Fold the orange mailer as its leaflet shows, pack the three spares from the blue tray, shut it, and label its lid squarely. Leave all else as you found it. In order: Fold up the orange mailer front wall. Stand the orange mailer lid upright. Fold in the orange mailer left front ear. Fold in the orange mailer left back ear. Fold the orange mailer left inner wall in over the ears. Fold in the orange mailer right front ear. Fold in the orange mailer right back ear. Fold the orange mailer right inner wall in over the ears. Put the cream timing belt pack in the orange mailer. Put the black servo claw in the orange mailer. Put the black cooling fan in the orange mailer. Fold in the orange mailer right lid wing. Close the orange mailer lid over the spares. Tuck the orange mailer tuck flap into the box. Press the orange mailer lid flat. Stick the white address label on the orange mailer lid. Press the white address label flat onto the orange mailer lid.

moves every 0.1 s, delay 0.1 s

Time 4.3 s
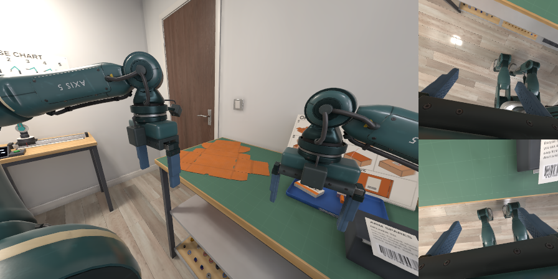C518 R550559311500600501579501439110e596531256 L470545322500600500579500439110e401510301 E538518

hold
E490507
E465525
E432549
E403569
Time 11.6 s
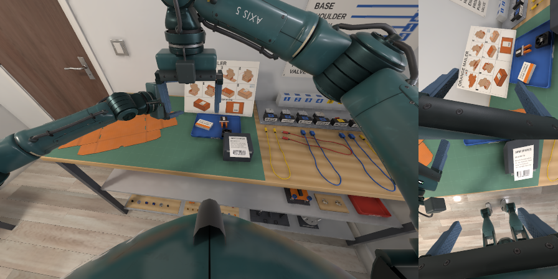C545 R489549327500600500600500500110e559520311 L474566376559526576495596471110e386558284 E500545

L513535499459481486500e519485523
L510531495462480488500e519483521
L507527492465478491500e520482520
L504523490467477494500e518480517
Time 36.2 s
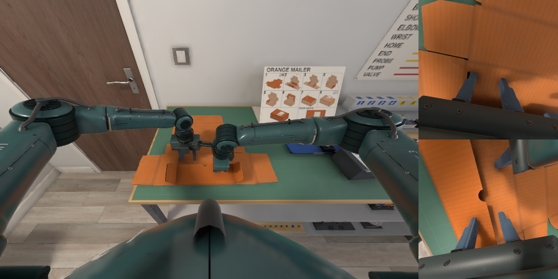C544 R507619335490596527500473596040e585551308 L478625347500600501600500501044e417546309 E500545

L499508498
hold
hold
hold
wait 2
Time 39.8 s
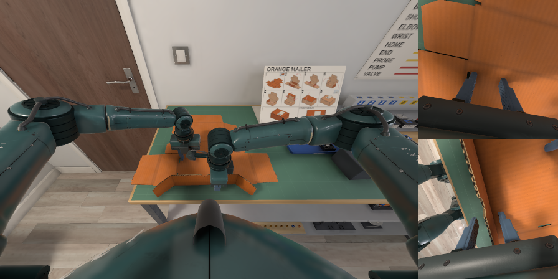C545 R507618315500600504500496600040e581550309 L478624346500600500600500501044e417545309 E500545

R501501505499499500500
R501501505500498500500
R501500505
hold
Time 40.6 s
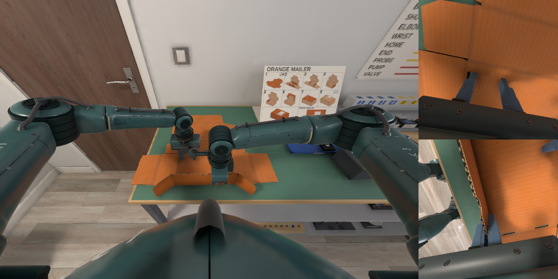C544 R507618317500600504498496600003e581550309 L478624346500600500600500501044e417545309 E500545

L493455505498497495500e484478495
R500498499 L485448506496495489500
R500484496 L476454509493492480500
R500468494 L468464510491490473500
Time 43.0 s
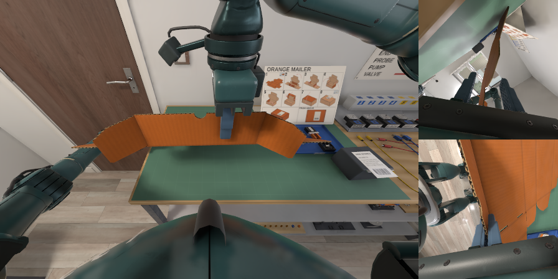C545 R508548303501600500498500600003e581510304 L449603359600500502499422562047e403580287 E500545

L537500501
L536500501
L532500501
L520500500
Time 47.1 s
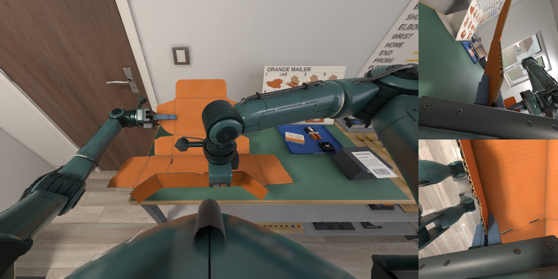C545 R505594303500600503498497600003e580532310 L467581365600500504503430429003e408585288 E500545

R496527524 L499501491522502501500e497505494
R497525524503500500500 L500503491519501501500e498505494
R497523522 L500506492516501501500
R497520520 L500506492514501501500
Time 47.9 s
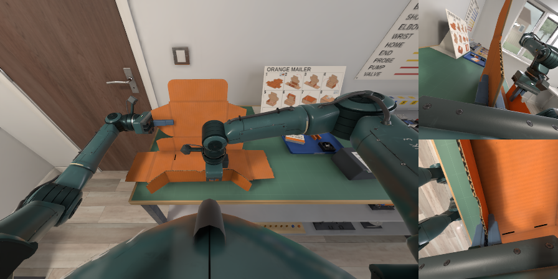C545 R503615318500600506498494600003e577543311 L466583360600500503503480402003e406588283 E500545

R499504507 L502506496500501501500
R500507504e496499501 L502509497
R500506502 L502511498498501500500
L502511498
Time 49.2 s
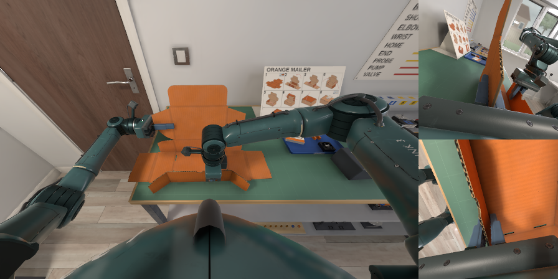C544 R503619321500600507498493600015e575544312 L465587360600499503503485401003e408590283 E500545

hold
hold
R500491500
R500476499
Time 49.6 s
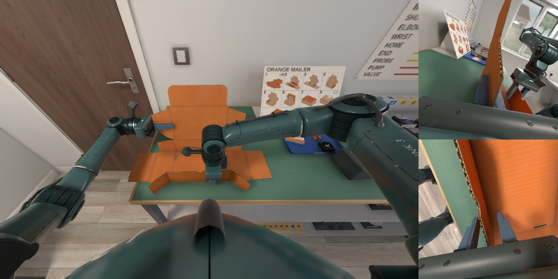C544 R503619321500600508498492600034e575544312 L465587360600499503503485401003e408590283 E500545

R502462500
R505453502499500502500
R512453508497500508500
R523459519495501517500
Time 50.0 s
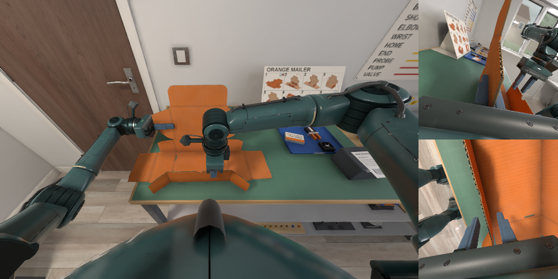C544 R504603320498600507498493600034e579537311 L466587360600499503503485401003e408590283 E500545

R531464527494501523500
R535466531494502525500
R535465533494502526500
R536464534493501526500e535508472
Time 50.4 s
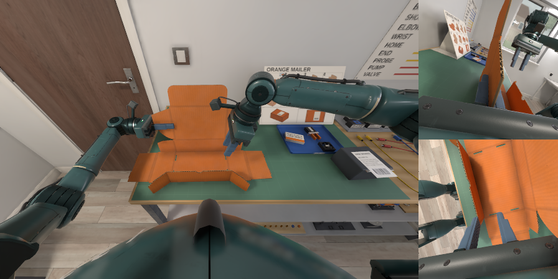C544 R516586330468595500501500600034e603537300 L465587360600499503503485401003e408590283 E500545

R531465539493501527500
R522468547493502528500
R512476551494502527500
R500485550495501523500
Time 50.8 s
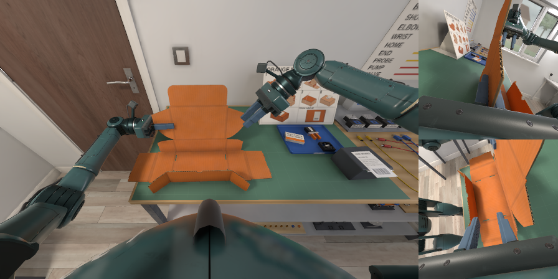C544 R530570347432573492501511599034e612542292 L465587360600499503503485401003e408590283 E500545

R486496540496501517500
R474507525497501511500
R467516511498501506500e480510513
R463520502e485509508
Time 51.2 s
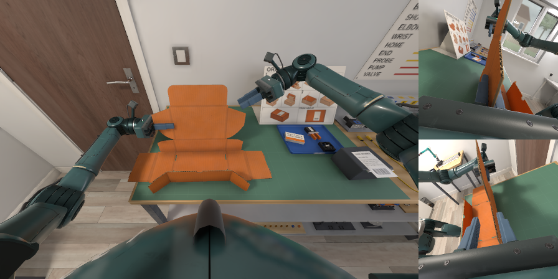C544 R526566364415551490498517599034e601549300 L466587360600499503503485401003e408590283 E500545

R464521498e487509506
R467520497e488508505
R477514497
R489507499
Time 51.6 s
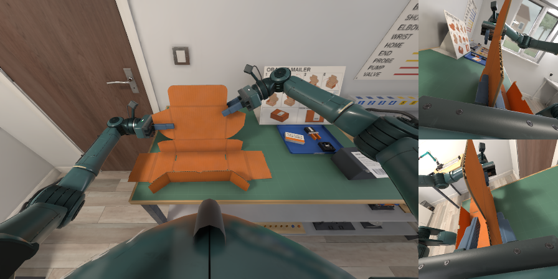C544 R511575363414549490498518598034e595553303 L466587360600499503503485401003e408590283 E500545

hold
hold
hold
R500501501500500500466
hold
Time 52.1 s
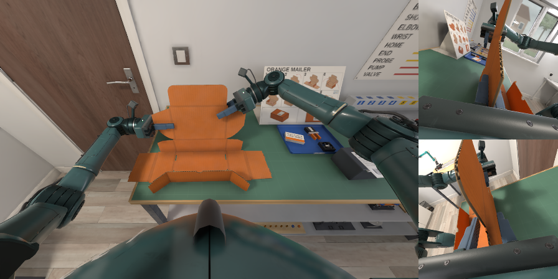C544 R508576363414550490498518598034e593553304 L465587360600499503503485401003e408590283 E500545

hold
hold
hold
hold
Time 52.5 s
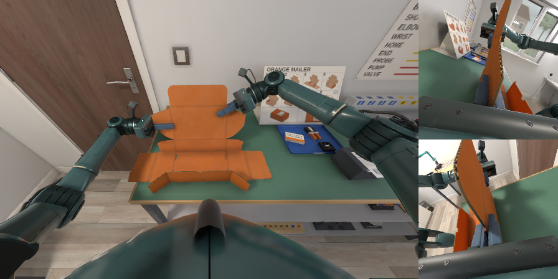C544 R508576363414550490498517598003e594553304 L466587360600499503503485401003e408590283 E500545

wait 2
R500502501
R500503501
R500506501 L503513498
R500510502 L503512499
R500513502 L503511500
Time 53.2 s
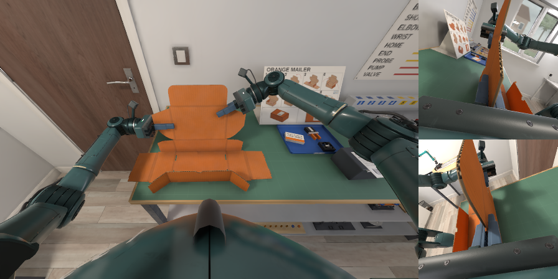C544 R508576363414550490498517599003e594554304 L466587360600499503503484401003e408590283 E500545

R500516503 L503510500
R500517504 L503510501
L503510501
R500517503
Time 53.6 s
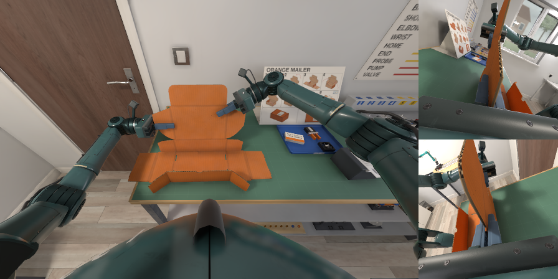C544 R508577364413549490498517599003e592554305 L466587361600499503503483401003e408589284 E500545

L503510500
hold
hold
hold
L500502502500500500500
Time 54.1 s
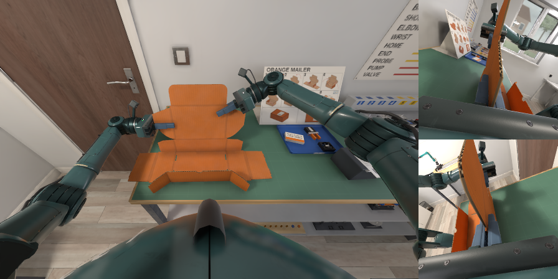C544 R508577365413549490498517599003e592554305 L466587361600499503503483401003e408589284 E500545

hold
hold
hold
hold
L500501502500500500500
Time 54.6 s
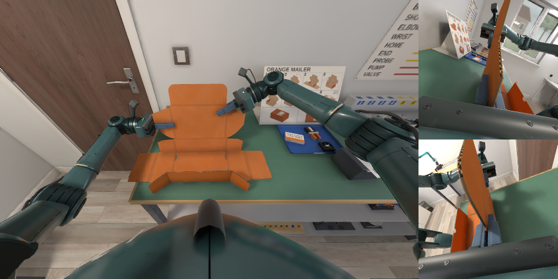C544 R508576365413549490498516599003e592554305 L466587361600499503503484401003e408589284 E500545

hold
L500501501
hold
L500501501499500500514
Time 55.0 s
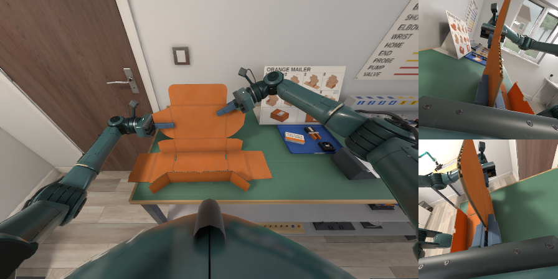C544 R508576365413549490498516599003e592554304 L466587361600499504503484401003e409589284 E500545

L500501501499500500509
hold
hold
hold
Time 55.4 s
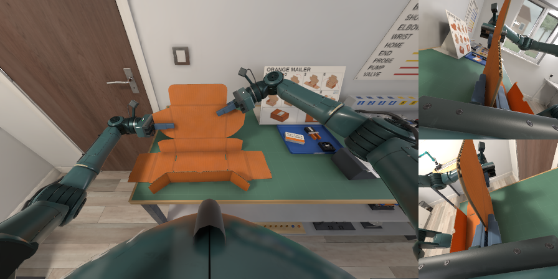C544 R508577365413549490498516599003e592554305 L466587361600499504503484401012e408589284 E500545

L500501501499501501500e504501502
Le507503502
Le509505502
L496502500
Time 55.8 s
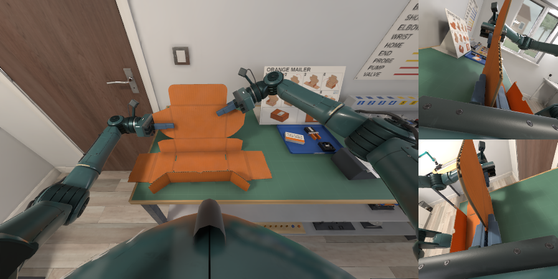C544 R508577365413549490498516599003e592554304 L465587361600500503503483401012e410590284 E500545

L488502498
L473502498
L458502499
L454501499499500501500
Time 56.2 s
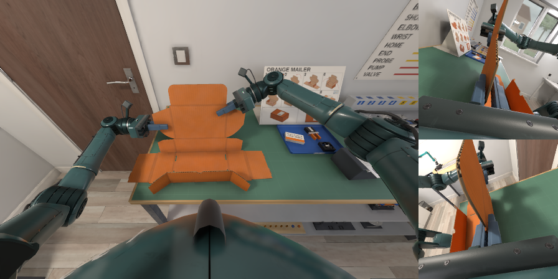C544 R508577365413549490498516599003e592554305 L457587360600500503503483402012e409590283 E500545

L461500499
L473501493495499502500
L484502484490497504500
L490502472485494507500
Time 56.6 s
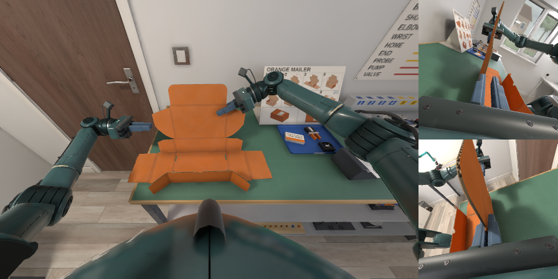C544 R508577365413549490498516599003e592554304 L442587357600503504505478403012e403586282 E500545

L493503461480491510500
R500517499 L494503454476490511500
R500517502 L494503450474489511500e459482439
R500517503 L496504450473489512500
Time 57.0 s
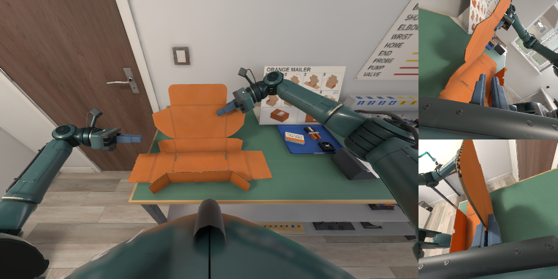C544 R508577365413549490498516599003e592554305 L439588339597521515524450416012e389589260 E500545

L499507452472490512500
L503512457472489512500
L507516462472489513500
L510519465472489513500
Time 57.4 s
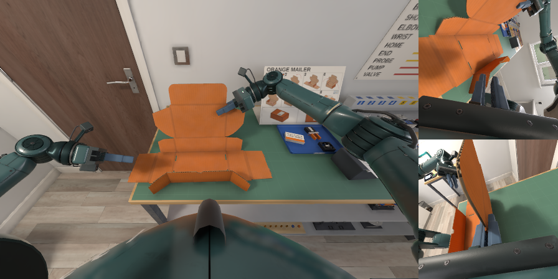C544 R508577366413549490498516599003e591554305 L439592318587546517548428449012e373573238 E500545

L511520466472489513500
L512522468473490512500
L514526472475491511500e494474512
L515532481481493508500e500502511
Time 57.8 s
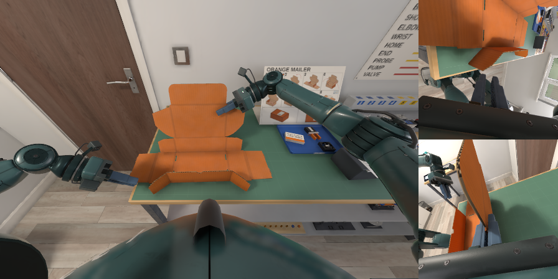C544 R508577366413549490498516599003e591554305 L445602303574567506567426489012e368555235 E500545

L516537493491496504500e508535504
L516535503e513546503
L512526508
L505515514
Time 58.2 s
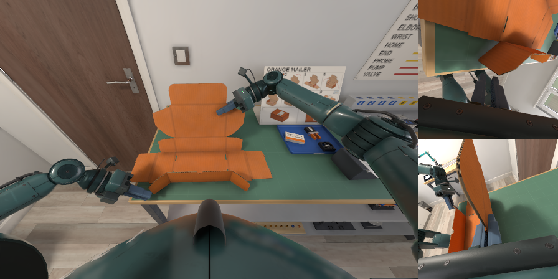C544 R508577366413549490498516599003e591554305 L451615300571571502571429502012e370565238 E500545

L498507523
L495504530
L495503533
L498502533
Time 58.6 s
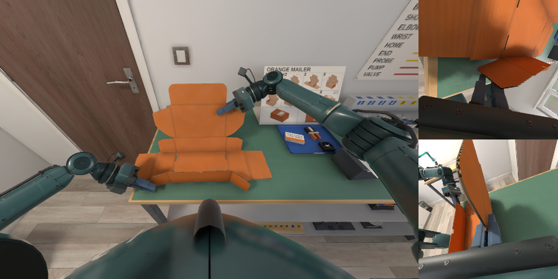C544 R508577366413549490498516599003e591554305 L450619311571571501571429502012e375575243 E500545

L503503533
L510504531
L516504528
L522503523
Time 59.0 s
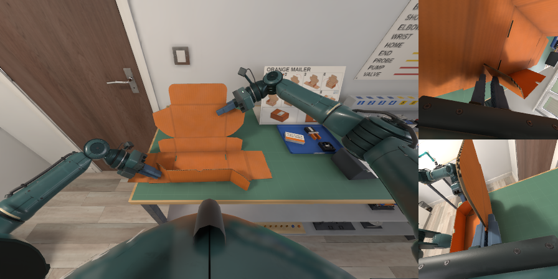C544 R508577366413549491498516599003e591554305 L453620324571571501571429501012e382583254 E500545

L527502518
L530501510
L532500501
L530500492
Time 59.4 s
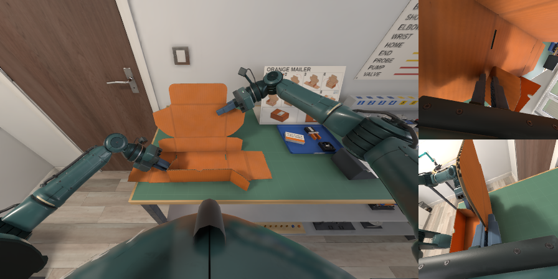C544 R508577366413548491498516599003e591554305 L465621330570571501571430502012e390588263 E500545

L526500485
L518501486
L509501493
hold
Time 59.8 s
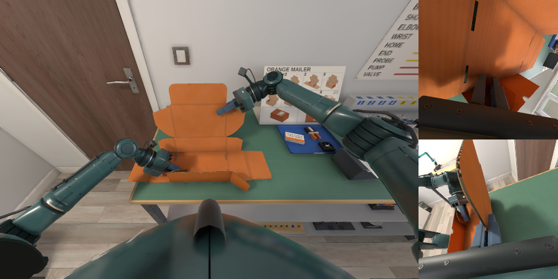C544 R508577366413548491498516599003e591554305 L474621325570571502571430502012e393591263 E500545

hold
hold
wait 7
L500502502
hold
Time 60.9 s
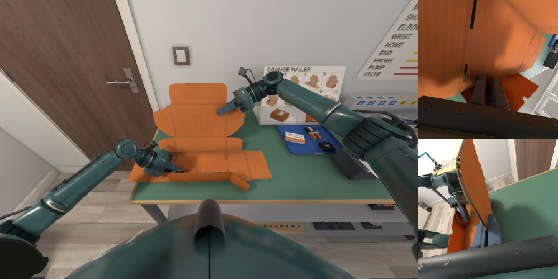C544 R508577366413548491498516599003e591554305 L474621325571571502571429502012e393591263 E500545

hold
hold
L498499518501499500500
R500516497 L493498535503497500500
R500516495 L481497540504495498500
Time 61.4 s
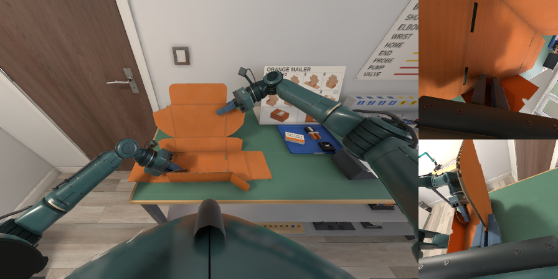C544 R508577367413549491498516599003e591554305 L474621328571571503571429502012e394592265 E500545

R500516492 L469496537504495496500
R500516492 L457496525503496494500
L449497513502498493500
L446497508501499492500
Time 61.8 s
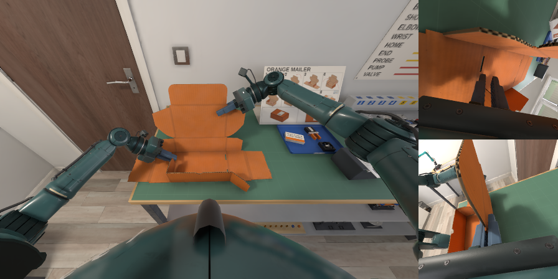C544 R508577365413549491499515599003e592554304 L464619342573567510568426502012e393590267 E500545

L448496510501499492500
R500517497497499498500 L460498523500500493500
L474499538499501494500
L490499542498502496500
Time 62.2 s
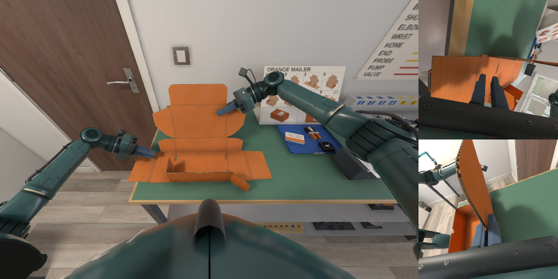C544 R508577365413549491499515599003e592554304 L441617346580558513558419501012e390587266 E500545

L502500537498502498500
L515500525
L525501512501499501500
L527502500502497501500
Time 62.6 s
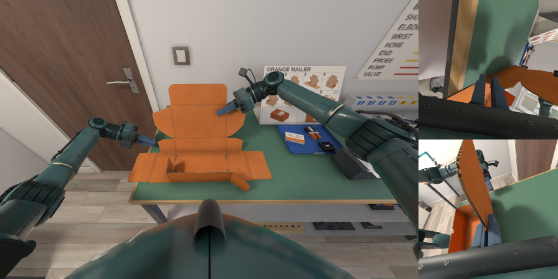C544 R508577365413549491498515599003e592554304 L439616363585553510553415502012e400583283 E500545

L523501492503495501500
L514502484505490501500
L507502477508487503500
L509505473509487508500e474505451
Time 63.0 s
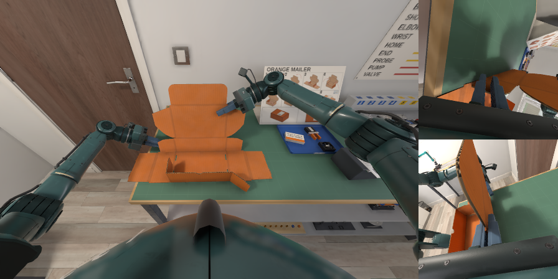C544 R508577365413549491498515599003e592554304 L447616361583553517554416501011e397589274 E500545

L513509473507490513500
L521513473502497520500
L526516477496503527500
L526509487495504529500
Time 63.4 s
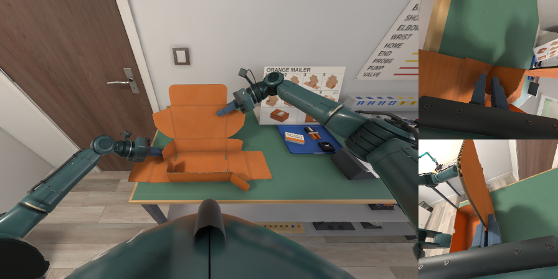C544 R508577365413549490498516599003e592554305 L453618348567565537569428502012e388589259 E500545

L526507492495503528500
L527504500497501525500
L527501507500500521500
L526500515504499514500
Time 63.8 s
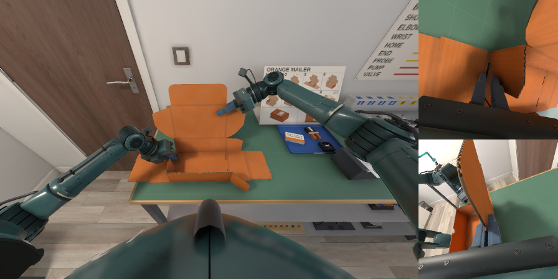C544 R508577365413549490498516599003e592554304 L463621344539587531591458503012e396588273 E500545

L523500519507498506500
L514501513506499502500
L505501505
hold
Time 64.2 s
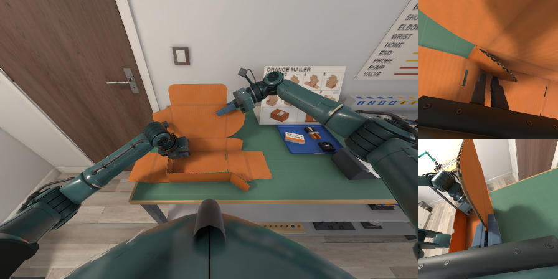C544 R508577365413549491498516599003e592554304 L474621350522590538597475503012e406590282 E500545

L500500500499500499500
L499497490494501499500
L497492480489503499500
L497483481488503498500
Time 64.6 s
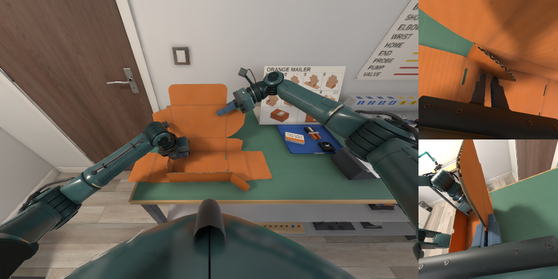C544 R508577365413549491498516599003e592554304 L474621349523590537597474503012e406589282 E500545

L498475486490503497500
L497466490490503495500
L493461492490503494500
L483468495492503493500
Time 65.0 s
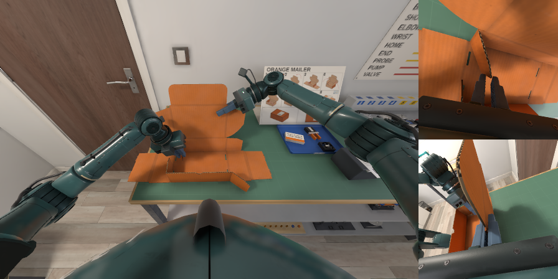C544 R508577365413549491498516599003e592554304 L472609341529594519595470503012e404586284 E500545

L471479499494503492500
L458489502495502491500
L449494503496501491500
L446496503497501491500
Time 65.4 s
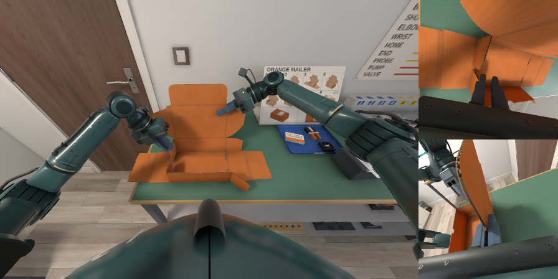C544 R508577365413549491498516599003e592554304 L460599339540591509591459502012e396581281 E500545

L446495504497502491500
L446495504497502491500
L447495504497501491500
L453496503498501492500
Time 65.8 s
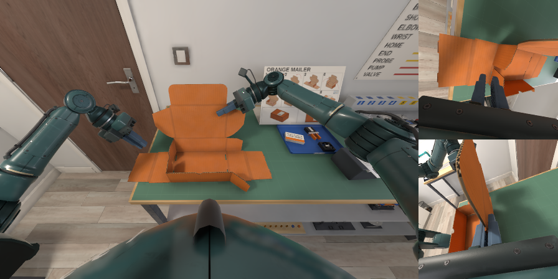C544 R508577365413549491498516599003e592554304 L436596340553585504585447502012e385577271 E500545

L463497503498501494500
L480499502499501497500
L494500502500500499500
L500501501
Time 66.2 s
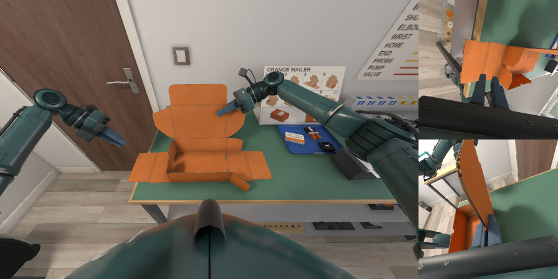C544 R508577365413549491498516599003e592554304 L420594341561579501579439502012e382574269 E500545

hold
L499503501500500500488
R500517497 L494515501501499495500
L488529501502497490500
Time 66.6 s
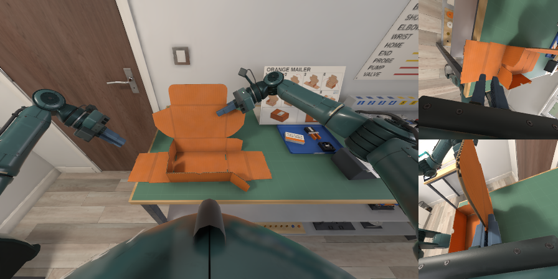C544 R508577365413549491498516599003e592554304 L420595341562579502579438502011e382574268 E500545

L485541501504496486500
R500518497 L486547501504496484500
R500517494 L493550500503497484500
R500517492 L500550500501498484500
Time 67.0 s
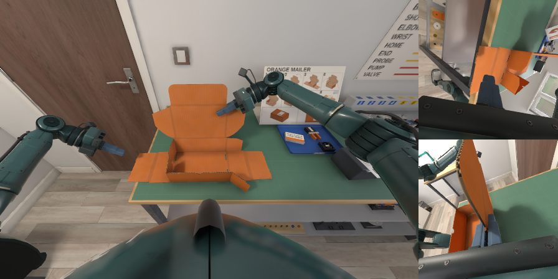C544 R508577365413549491498515599003e592554304 L414611341576565508565424502000e383581262 E500545

L504543500500500486500
L506533501500500489500
L510521502500500493500
L516511501500500497500
